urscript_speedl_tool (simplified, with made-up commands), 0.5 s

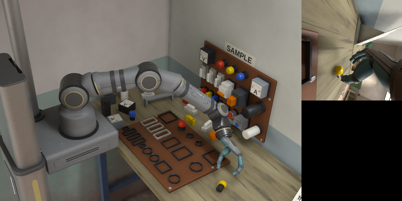R 282 1022 1071, -37 70 -61, 85 0 -52, 50, tips 12 8 104, 18 70 105, 3 71 105. Base. Camera 1081, 0 56 83, 100 0 0

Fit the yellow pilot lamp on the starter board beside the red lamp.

speedl(in_tool([0.001, 0.000, 0.010, 0.00, 0.00, 0.01]), a=5)
rq_move(97)
set_thumb([0.000, 0.000, 0.000])
set_index([0.000, 0.000, 0.000])
set_middle([0.000, 0.000, 0.000])
set_base([0.000, 0.000, 0.000])
